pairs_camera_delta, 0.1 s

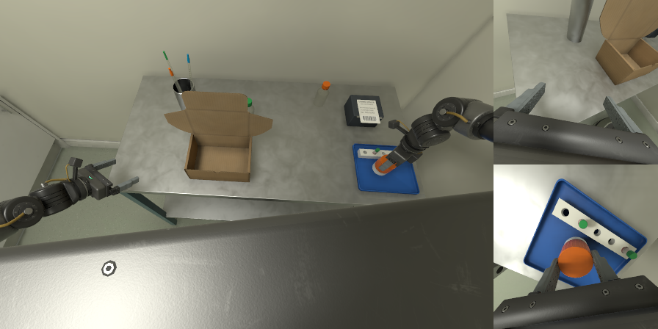R 518 -8 835, 0 42 91, 77 -58 28, 58. L -422 22 781, 50 -34 80, 81 51 -29, 110. Base. Camera 818, 0 -42 -91

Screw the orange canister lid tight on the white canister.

R: position x=+0 y=+1 z=+0 rotation rx=+0.0 ry=+0.4 rz=+1.0 grip=-9 | L: position x=+0 y=+0 z=+0
